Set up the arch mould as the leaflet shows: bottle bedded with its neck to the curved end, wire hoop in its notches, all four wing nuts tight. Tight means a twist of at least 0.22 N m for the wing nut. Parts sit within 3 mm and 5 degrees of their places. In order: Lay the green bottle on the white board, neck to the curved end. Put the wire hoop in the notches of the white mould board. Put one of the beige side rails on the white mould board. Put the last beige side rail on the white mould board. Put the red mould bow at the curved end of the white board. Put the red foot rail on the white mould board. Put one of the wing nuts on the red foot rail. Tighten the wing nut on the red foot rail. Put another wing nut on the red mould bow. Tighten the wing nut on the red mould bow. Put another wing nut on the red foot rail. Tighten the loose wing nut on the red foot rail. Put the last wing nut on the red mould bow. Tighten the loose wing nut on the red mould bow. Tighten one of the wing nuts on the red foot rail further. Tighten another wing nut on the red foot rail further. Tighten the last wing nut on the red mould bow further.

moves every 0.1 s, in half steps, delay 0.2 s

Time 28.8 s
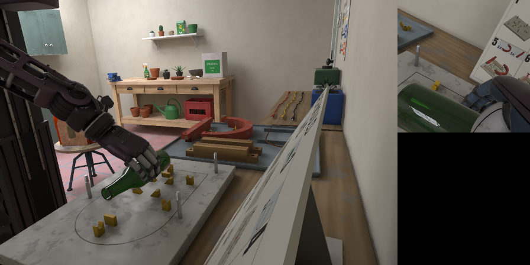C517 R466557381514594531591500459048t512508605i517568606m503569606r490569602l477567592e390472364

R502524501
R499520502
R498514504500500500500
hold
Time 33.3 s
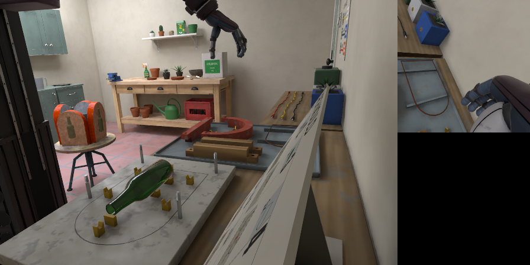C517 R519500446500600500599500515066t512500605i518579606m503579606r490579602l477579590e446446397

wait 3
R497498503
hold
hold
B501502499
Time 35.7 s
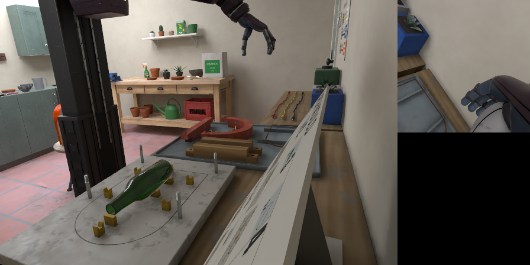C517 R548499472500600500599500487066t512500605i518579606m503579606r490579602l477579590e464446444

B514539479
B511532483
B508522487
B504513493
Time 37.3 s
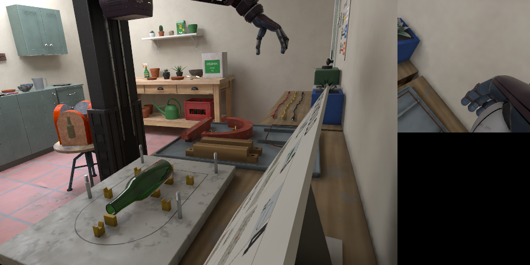C517 R560499478500600500597500477066t512500605i518579606m503579606r490579602l477579590e474446460

R498506504e500508500
R498516504e500518500
R498526504e500528500
R499536502e500538500
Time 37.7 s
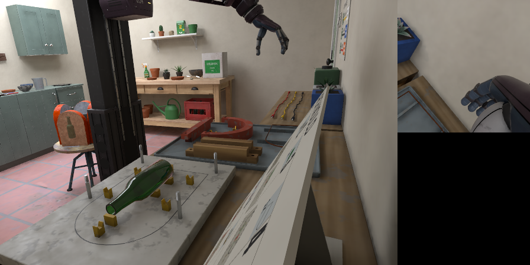C517 R560501478500600500597500477066t512500605i518579606m503579606r490579602l477579590e474448460

R499546502e500546500
R498556504e499554502
R498558504e501554503
R498552504e499550502
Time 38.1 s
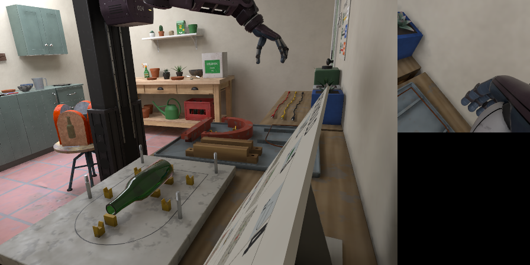C517 R560508478500600500597500477066t512500605i518579606m503579606r490579602l477579590e474453460

R499544502e500544500
R498542504e500544500
R499544502e500546500
R499544502e500546500
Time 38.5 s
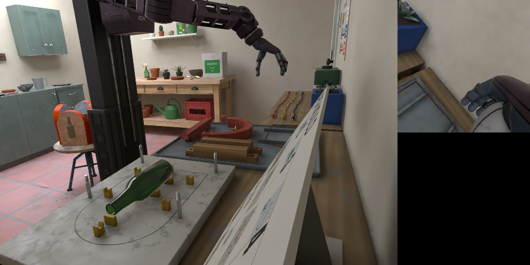C517 R560519478500600500597500477066t512500605i518579606m503579606r490579602l477579590e474465460

R499546502e500546500
R498544504e500546500
R498542504e500546500
R498544504e500546500
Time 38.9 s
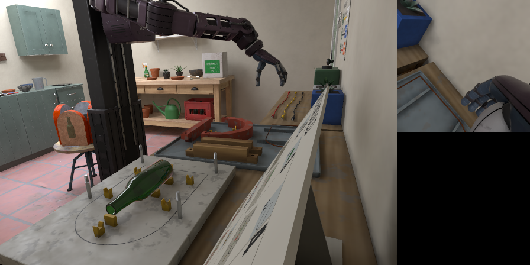C517 R560528478500600500597500477066t512500605i518579606m503579606r490579602l477579590e474474460

R499544502e500544500
R499542502e500542500
R498538504e500540500
R498538504e500540500
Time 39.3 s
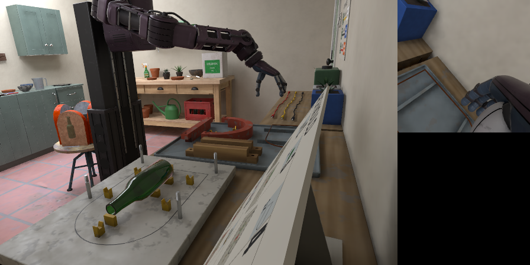C517 R560536478500600500597500477066t512500605i518579606m503579606r490579602l477579590e474481460

R498536504e500540500
R499538502e500542500
R499540502e500542500
R499540502e501542498
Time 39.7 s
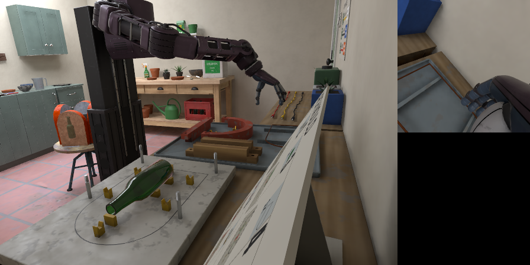C517 R560544478500600500597500477066t512500605i518579606m503579606r490579602l477579590e474488460

R498544504e501544498
R498546504e500548500
R498546504e500546500
R501536503e501542498
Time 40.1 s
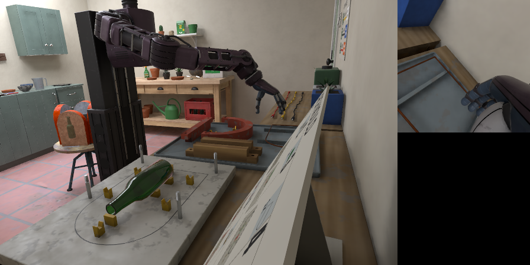C517 R560552478500600500597500477066t512500605i518579606m503579606r490579602l477579590e474497460

R501526503e502534496
R499514502
hold
hold
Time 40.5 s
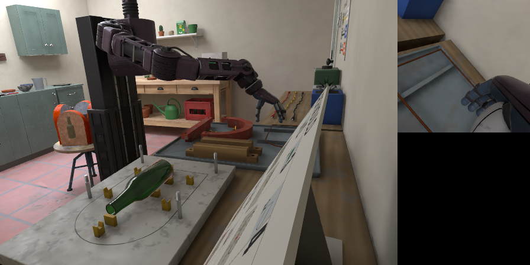C517 R560559478500600500597500477066t512500605i518579606m503579606r490579602l477579590e474505460

hold
hold
R501506507t500504500i500496500m500496500r500496500l500496502
R501512512500498500500t500511500i500489500m500489500r500489500l500489502
R503518519i500489500m500489500r500489500l500489501
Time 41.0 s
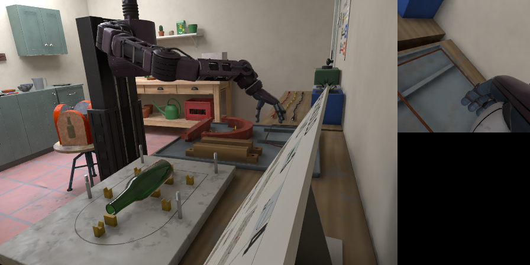C517 R560559478500600500597500477066t512500605i518579606m503579606r490579602l477579590e474505460

R503522523498496499500t500510500i500490500m500488500r500488500l500488500
R503520519t500510500i500489500m500487500r500488500l500490500
R501516512t500510500i500488500m500488500r500489500l500495500
R500506504500500500500t500509500i500494500m500494500r500494500l500495500
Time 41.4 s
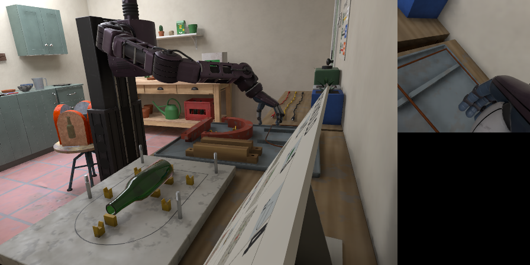C517 R560562481500600500598500478044t512510605i517567606m503567606r490567602l477567592e475507462

Rt500504499i500496499m500497499r500496500l500496500
Rl500497500
Rt500504499i500496499m500498499r500499500
R499500502t500502500i500499500m500499500
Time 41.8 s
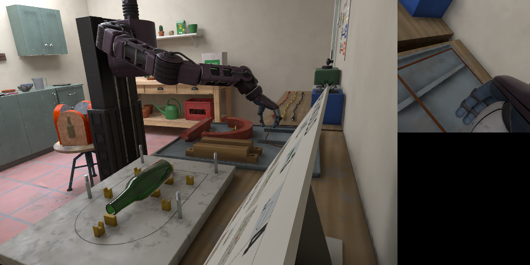C517 R561564482500600500598500479023t513521604i517557605m503556605r490557602l477558592e475508463

Rt501507499i500497500m500498500
Rt500500501i500501500m500501500
R499502502t500506499i500498500m500499500
R499508502t500498501i500502501m500501500
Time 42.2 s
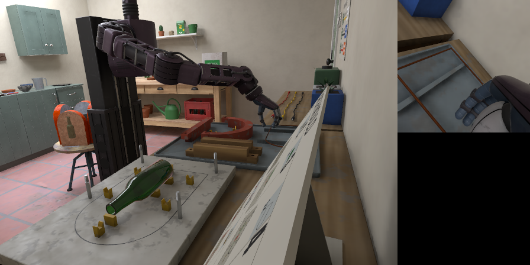C517 R561564482500600500598500479018t513524604i517555605m503555605r490556602l477558592e475508463

R497518501
R497528503
R498532504
R499530502
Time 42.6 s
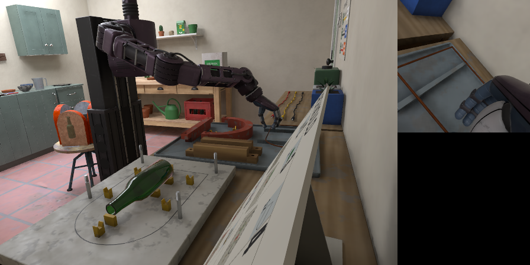C517 R561566482500600500598500479018t513525604i517555606m503555605r490556602l477558592e475509463

R501524503
R499516502
R498508504
hold
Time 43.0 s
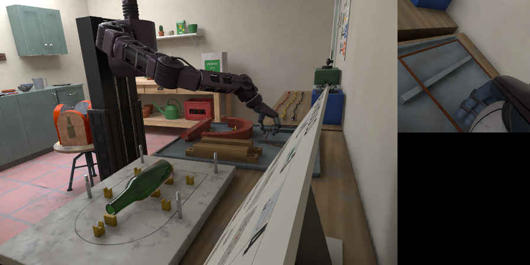C517 R561572482500600500598500479019t513524605i517556606m503556605r490556602l477558592e475512466

hold
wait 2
Rt500506500i500493500m500495500r500494500l500495500
hold
Rt500506500i500493499m500495500r500494500l500495500
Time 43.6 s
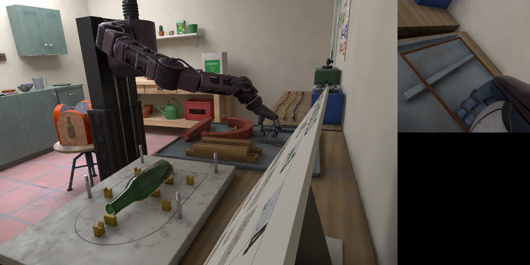C517 R560573482500600500598500479019t513524605i517556606m503555605r490556602l477558592e475513466

R499498502t500505500i500493499m500495500r500494500l500495500
Rt500505500i500494500m500495500r500494500l500495500
Rt500505500i500495500m500495500r500494500l500494500
Rt500505500i500496500m500495500r500495499l500494500
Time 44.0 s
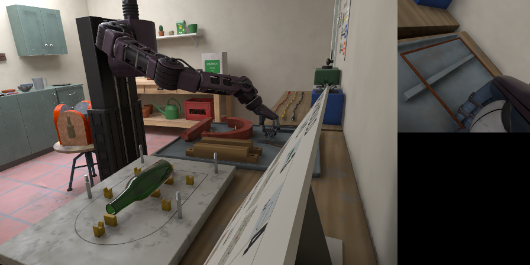C517 R560573482500600500598500479004t513531605i518546605m503549605r490548603l477551592e475513466

R499498502499500502500t500502499i500498499m500499500r500494499l500493500
Rt500508497i500494498m500499499
Rt501514493i499491496m500499498
Rt502518492i499490496m500497498
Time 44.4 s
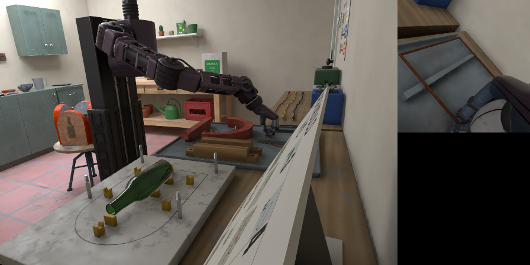C517 R561573482500600500598500479000t513534605i518544606m503545605r489541602l476542592e475512466

hold
R498496504i499489496l501499500
R499488502t502514494
R501476503
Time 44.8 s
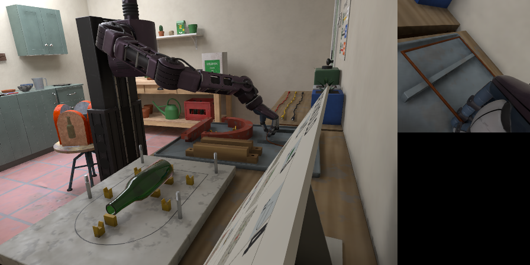C517 R560573482499600500598500479000t512538603i518544606m503543604r490539602l476541592e475512466

R501458503
R498442504
R497426503
R496416505l500499499e500458476
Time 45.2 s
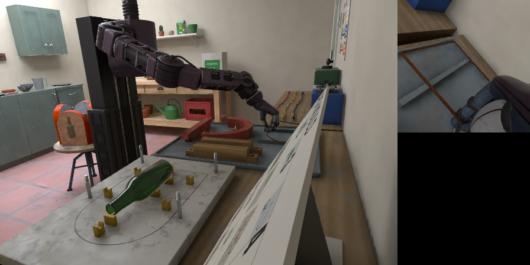C517 R561568482500600500598500479000t512538603i518544606m503543604r490539602l477541592e475511465

R494412504e500454476
R496414505500500500500e502456481
R504420500e507458490
R518428495
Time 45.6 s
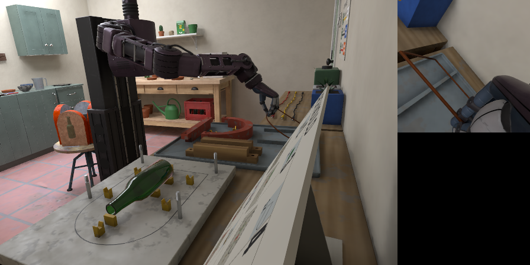C517 R560552482500600500598500479000t512538603i518544606m503543604r490539602l476541592e475504460

R539442487
R557460480
R565476477i498489495
R563488478l501500500
